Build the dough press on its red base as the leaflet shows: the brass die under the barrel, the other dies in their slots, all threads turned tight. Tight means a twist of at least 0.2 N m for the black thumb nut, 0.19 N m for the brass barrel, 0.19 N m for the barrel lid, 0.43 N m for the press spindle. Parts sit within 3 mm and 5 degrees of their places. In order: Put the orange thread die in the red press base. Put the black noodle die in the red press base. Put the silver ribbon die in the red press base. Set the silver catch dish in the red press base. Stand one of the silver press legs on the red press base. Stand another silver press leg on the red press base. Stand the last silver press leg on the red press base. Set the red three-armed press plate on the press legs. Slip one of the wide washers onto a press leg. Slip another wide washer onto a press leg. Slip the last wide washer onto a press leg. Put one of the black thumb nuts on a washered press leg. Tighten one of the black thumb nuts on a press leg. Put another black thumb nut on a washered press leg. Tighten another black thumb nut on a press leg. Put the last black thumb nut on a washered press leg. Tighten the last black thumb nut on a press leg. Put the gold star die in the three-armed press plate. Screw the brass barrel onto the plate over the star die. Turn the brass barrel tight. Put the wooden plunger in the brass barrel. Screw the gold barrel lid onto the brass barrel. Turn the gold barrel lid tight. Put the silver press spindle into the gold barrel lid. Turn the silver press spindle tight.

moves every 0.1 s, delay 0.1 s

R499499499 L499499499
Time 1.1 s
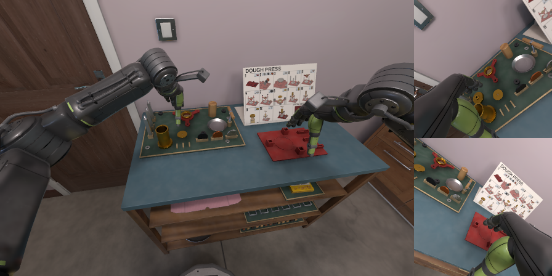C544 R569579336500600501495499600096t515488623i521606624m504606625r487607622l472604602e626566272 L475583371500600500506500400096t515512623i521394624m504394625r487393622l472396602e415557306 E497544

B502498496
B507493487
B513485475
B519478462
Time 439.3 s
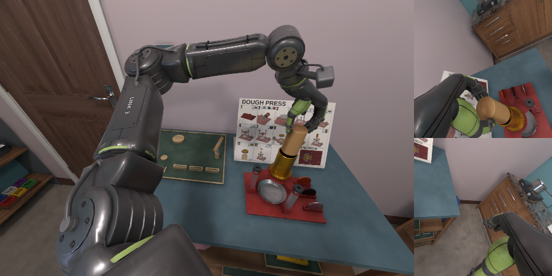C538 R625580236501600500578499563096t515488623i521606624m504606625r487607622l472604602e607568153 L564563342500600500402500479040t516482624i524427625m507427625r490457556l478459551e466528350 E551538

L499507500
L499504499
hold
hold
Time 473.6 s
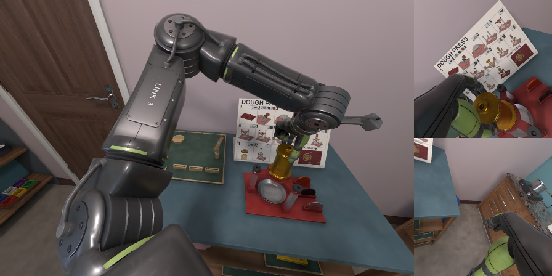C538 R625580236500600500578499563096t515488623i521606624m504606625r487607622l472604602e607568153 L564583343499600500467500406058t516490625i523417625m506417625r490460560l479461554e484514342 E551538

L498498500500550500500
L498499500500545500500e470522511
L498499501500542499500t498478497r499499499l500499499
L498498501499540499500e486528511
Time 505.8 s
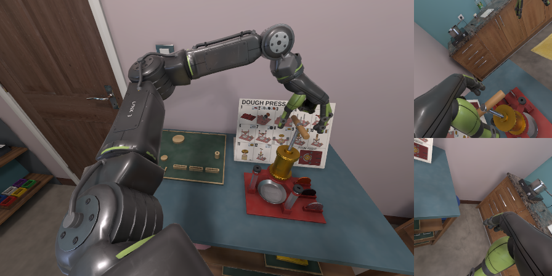C538 R625581236501600500578499563096t515488623i521606624m504606625r487607622l472604602e607568153 L564560342504600497403505523087t516505625i523400626m506404627r490459562l478461555e466532351 E551538

Lm500496499r500500502
hold
L503500504501500501500r500501501
L511502511502500503500r500501501
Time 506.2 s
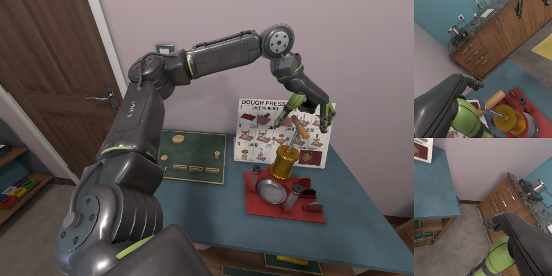C538 R625581236501600500578499563096t515488623i521606624m504606625r487607622l472604602e607568153 L564560342504600497403505523096t516511623i523396625m506394625r490459565l478461559e466532351 E551538

L519502513503500504500
L524501512
L526500508r500500501
L526499504
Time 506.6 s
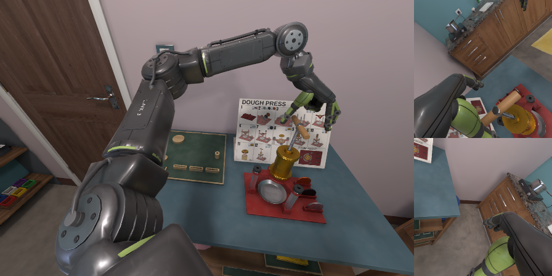C538 R625581236501600500578499563096t515488623i521606624m504606625r487607622l472604602e607568153 L571561347500600500403500523096t516512623i523396625m506394625r490459565l478461559e476531351 E551538

L526499498
L528499489e527493491
L524500478t498497501
L515499470t499496501
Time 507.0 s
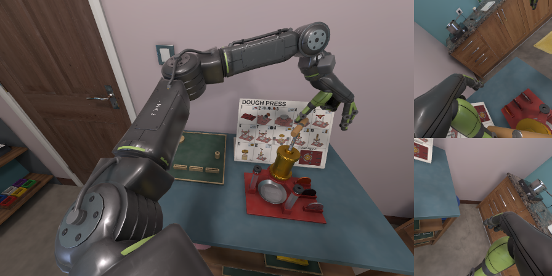C538 R625580236501600500578499563096t515488623i521606624m504606625r487607622l472604602e607568153 L584561347500600500403500523096t515515622i523396625m506394625r490459566l478461559e488529348 E551538

L503499466
L490499467t503496501
L478499474t504497501
L469499484t505499501e473497505
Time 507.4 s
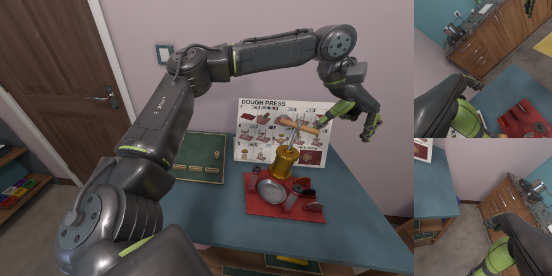C538 R625580236500600500578500563096t515488623i521606624m504606625r487607622l472604602e607568153 L586561333500600501403500523096t511511623i523396625m506394625r490459566l478461559e489527347 E551538

L465499495t505500500e470500506
L466499508t505503499e470504506
L472500520t503505498
L481500529t501508497
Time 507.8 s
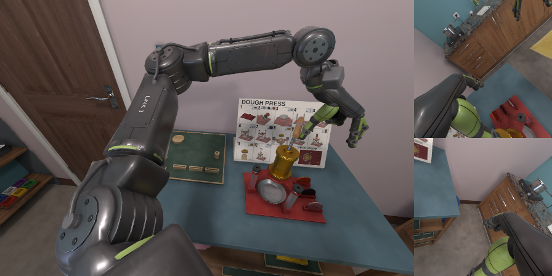C538 R625580236500600500578499563096t515488623i521606624m504606625r487607622l472604602e607568153 L573561331501600501403500523095t517505624i523396625m506394625r490459566l478461559e476527349 E551538

L493500533t501507498
L505500533t497505498
L517500527t496501499
L526500518t495498500e529498496
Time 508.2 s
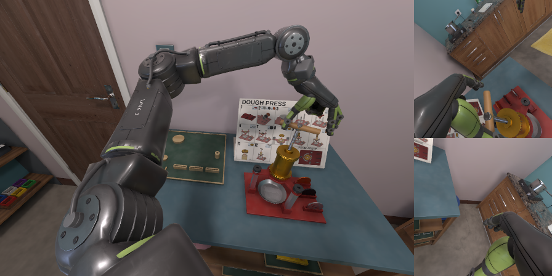C538 R625580236501600500578499563096t515488623i521606624m504606625r487607622l472604602e607568153 L570561344500600500403500523096t522512622i523396625m506394625r490459566l478461559e474531351 E551538

L531500506t497494502e532496494
L532499494t499495502e531495492
L528499482t497495502
L519499472t496495501
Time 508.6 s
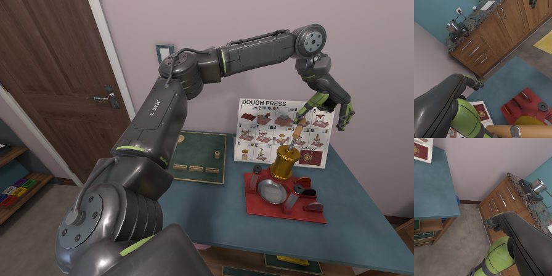C538 R625580236501600500578499563096t515488623i521606624m504606625r487607622l472604602e607568153 L583562347500600500403500523096t518512622i523396625m506394625r490459566l478461559e487529348 E551538

L507499466t497495501
L494499466
L481499471
L472500479t504499500e476495504
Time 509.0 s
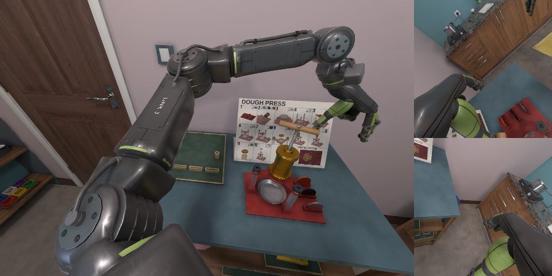C538 R625580236500600500578500563096t515488623i521606624m504606625r487607622l472604602e607568153 L586562334500600501403500523096t511508623i523396625m506394625r490459566l478461559e489527347 E551538

L467500491t505500500e471498505
L465500504t505502500e469503506
L470500516t505503500
L477500526
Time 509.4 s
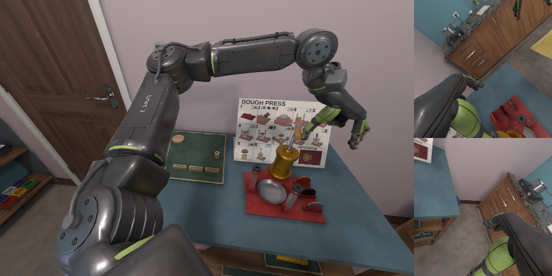C538 R625580236500600500578499563096t515488623i521606624m504606625r487607622l472604602e607568153 L574562330500600501403500523094t515504623i523396625m506394625r490459566l478461559e477527349 E551538

L488500531
L501500534
L513500530t497502499
L524500523t495501500e526499497
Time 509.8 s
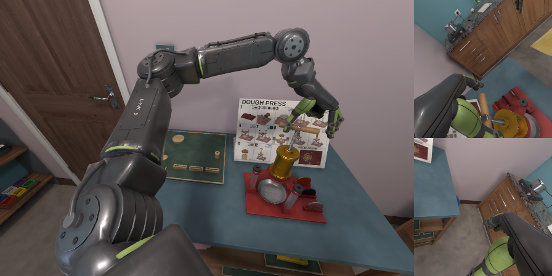C538 R625580236501600500578499563096t515488623i521606624m504606625r487607622l472604602e607568153 L569563342500600500403500523096t521506624i523396625m506394625r490459566l478461559e473531351 E551538

L530500511t494499500e533497495
L533499498t493498500e533497493
L529499485e528495492
L522499474t497497500
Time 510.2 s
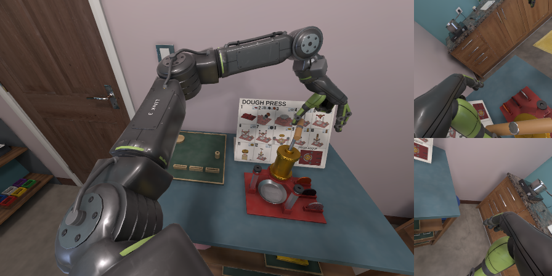C538 R625580236501600500578499563096t515488623i521606624m504606625r487607622l472604602e607568153 L582563348500600500403500523096t516510622i523396625m506394625r490459566l478461559e486530349 E551538

L513498476t499498501
L504498487t501498501
L499499497t503498501
hold
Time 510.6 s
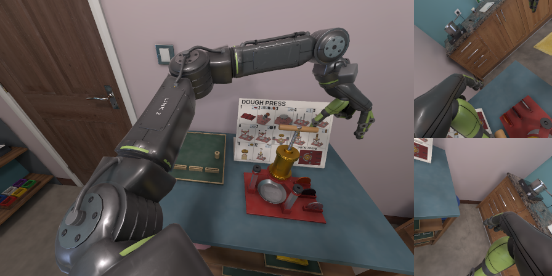C538 R625580236500600500578499563096t515488623i521606624m504606625r487607622l472604602e607568153 L588563340500600501403500523096t511509623i523396625m506394625r490459566l478461559e491528347 E551538

Lt504499500
Lt505500500
hold
Lt505500501
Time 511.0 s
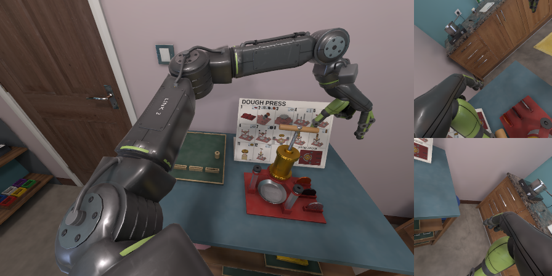C538 R625580236501600500578499563096t515488623i521606624m504606625r487607622l472604602e607568153 L588563340500600500403500523096t513508623i523396625m506394625r490459566l478461559e491528347 E551538

hold
L496499492
L493499478t504499500
L485500472
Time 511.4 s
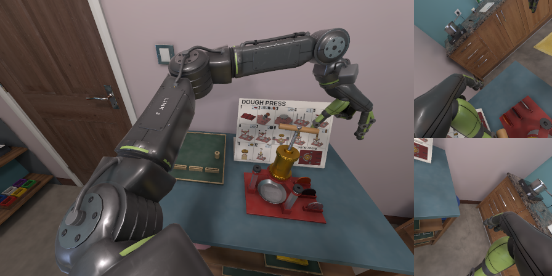C538 R625580236500600500578499563096t515488623i521606624m504606625r487607622l472604602e607568153 L588563339500600500403500523096t515508623i523396625m506394625r490459566l478461559e491528347 E551538

L476500475e479494503
L469499486e473496504
L465499499e470502506
L467500512e471507507
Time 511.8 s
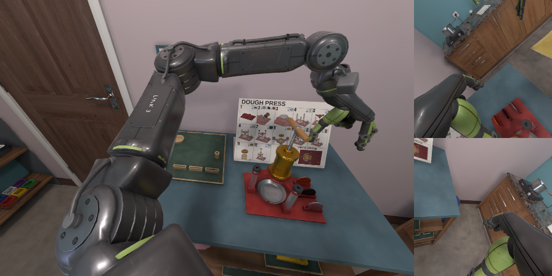C538 R625580236500600500578499563096t515488623i521606624m504606625r487607622l472604602e607568153 L579563329500600501403500523096t517506623i523396625m506394625r490459566l478461559e482526348 E551538

L474499523t501502500e477507505
L485500530
L497500533t497503499
L509500532
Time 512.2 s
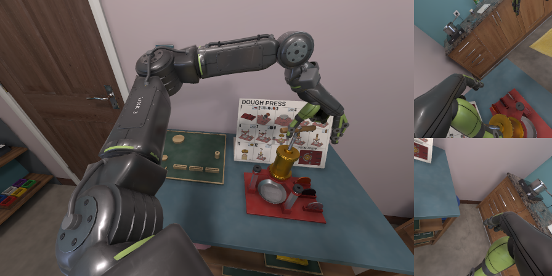C538 R625580236501600500578499563096t515488623i521606624m504606625r487607622l472604602e607568153 L569563337500600500403500523095t521505624i523396625m506394625r490459566l478461559e472529350 E551538

L520500526t494502499
L528500515t493500500
L533500503t493498500
L529499494t494497500
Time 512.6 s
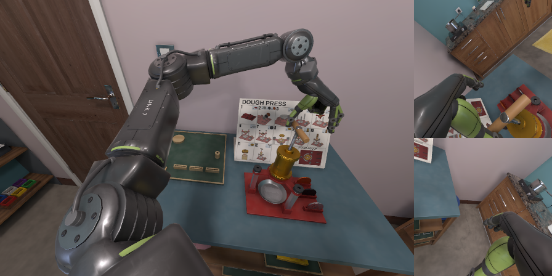C538 R626580236501600500578499563096t515488623i521606624m504606625r487607622l472604602e607568153 L577564348500600500403500523096t518510623i523396625m506394625r490459566l478461559e481531350 E551538

L519498489e519495494
L511499488e510494495
L506499489t501499500
L504498489t503499501
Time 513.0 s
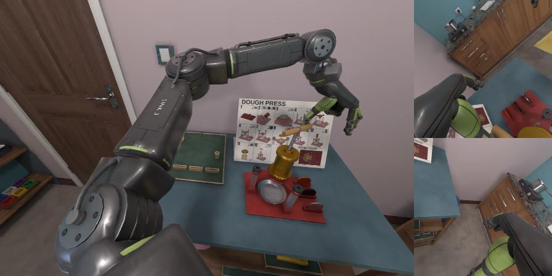C538 R625580236501600500578499563096t515488623i521606624m504606625r487607622l472604602e607568153 L586564345500600500403500523096t511508622i523396625m506394625r490459566l478461559e489529348 E551538

L503498490t504499501
L502499491t505498501
Lt506498501
Lt507498501
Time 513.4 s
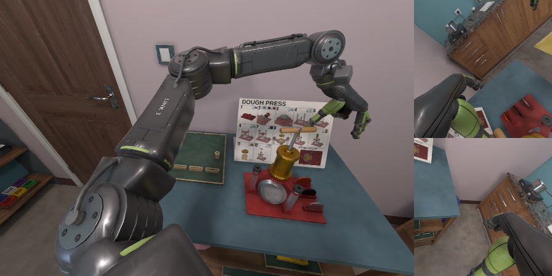C538 R625580236501600500578500563096t515488623i521606624m504606625r487607622l472604602e607568153 L588564342500600500403500523096t511510622i523396625m506394625r490459566l478461559e491528347 E551538

Lt507498501
Lt508498501
Lt508498501
Lt508498501
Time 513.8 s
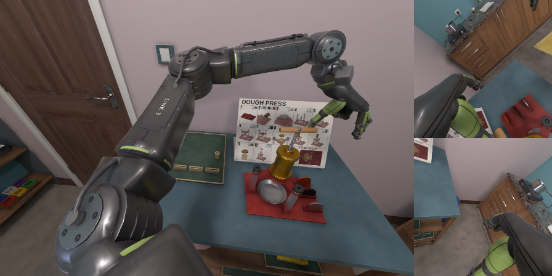C538 R625580236501600500578499563096t515488623i521606624m504606625r487607622l472604602e607568153 L588564341500600501403500523096t513510622i523396625m506394625r490459566l478461559e491528347 E551538

hold
Lt507498501
L499499497
L499499495t507498500
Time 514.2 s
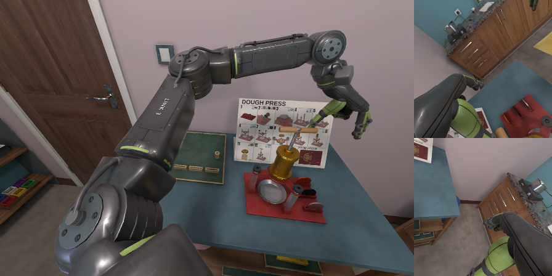C538 R625580236501600500578499563096t515488623i521606624m504606625r487607622l472604602e607568152 L588564341500600501403500523096t515510623i523396625m506394625r490459566l478461559e491528347 E551538

L500499494
hold
hold
Lt506499501
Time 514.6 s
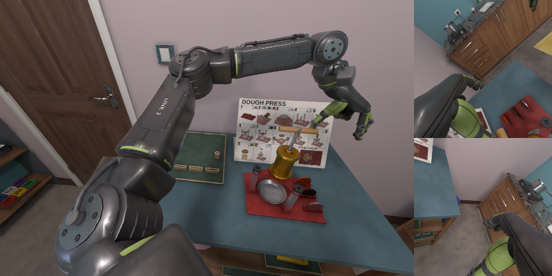C538 R625580236501600500578499563096t515488623i521606624m504606625r487607622l472604602e607568152 L588564340500600501403500523096t515509622i523396625m506394625r490459566l478461559e491528346 E551538

hold
hold
hold
Lt505497500
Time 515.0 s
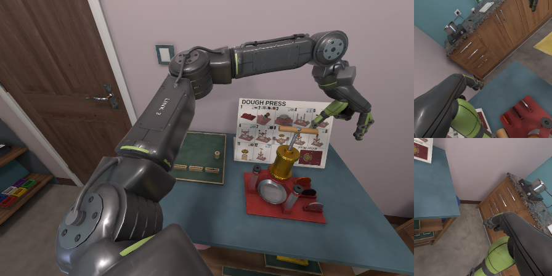C538 R625580236501600500578499563096t515488623i521606624m504606625r487607622l472604602e607568152 L588564340500600500403500523096t515511623i523396625m506394625r490459566l478461559e491528346 E551538

hold
L498499501
L496498506
L494496511t503499500
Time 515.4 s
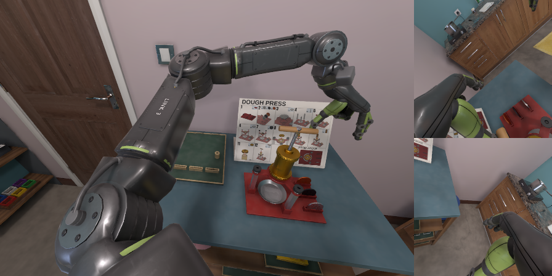C538 R625580236501600500578499563096t515488623i521606624m504606625r487607622l472604602e607568153 L588564341500600500403500523096t517508622i523396625m506394625r490459566l478461559e491528347 E551538

L492494513
L492487510t497503501
L495478505t496504501
L494477498
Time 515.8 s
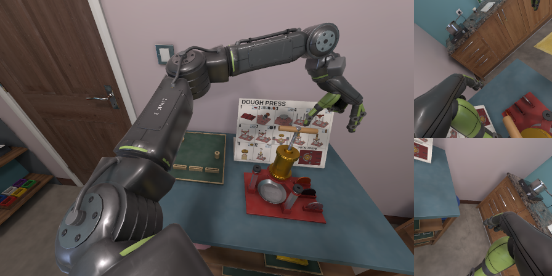C538 R625580236501600500578499563096t515488623i521606624m504606625r487607622l472604602e607568153 L585560346500600500403500523096t518510623i523396625m506394625r490459566l478461559e489529347 E551538

L490483492
L481487487e483491500
L472488482e474491502
L470489481e474493502
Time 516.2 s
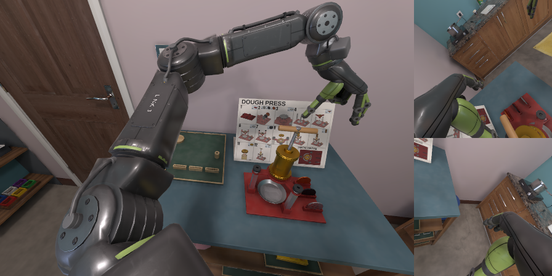C538 R625580236500600500578500563096t515488623i521606624m504606625r487607622l472604602e607568153 L580553341500600501403500523096t515512623i523396625m506394625r490459566l478461559e486525347 E551538

L475491484
L485495490
L494497496
hold
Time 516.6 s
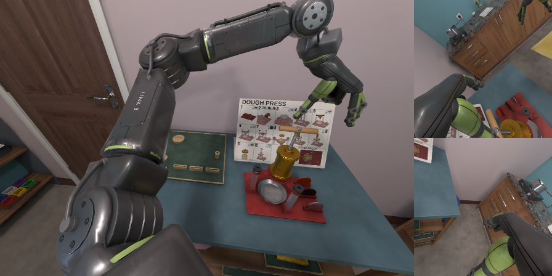C538 R625580236501600500578499563096t515488623i521606624m504606625r487607622l472604602e607568153 L572550336500600501403500523096t515512623i523396625m506394625r490459566l478461559e477523348 E551538

hold
hold
hold
hold
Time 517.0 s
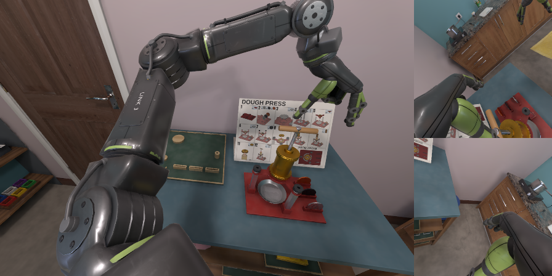C538 R625580236500600500578499563096t515488623i521606624m504606625r487607622l472604602e607568153 L571550336500600500403500523096t515512623i523396625m506394625r490459566l478461559e476523347 E551538

hold
hold
hold
hold
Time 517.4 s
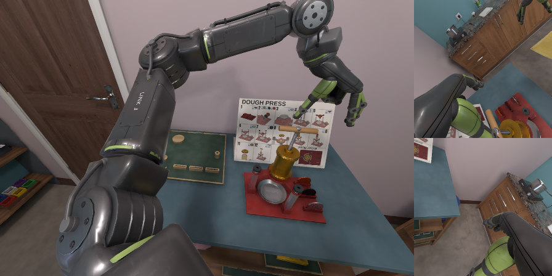C538 R625580236501600500578499563096t515488623i521606624m504606625r487607622l472604602e607568153 L571550336500600500403500523096t515512623i523396625m506394625r490459566l478461559e476523347 E551538

hold
hold
hold
hold
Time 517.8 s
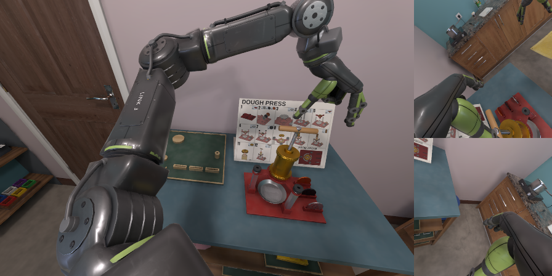C538 R625580236501600500578499563096t515488623i521606624m504606625r487607622l472604602e607568153 L571550336500600500403500523096t515512623i523396625m506394625r490459566l478461559e476523347 E551538

done
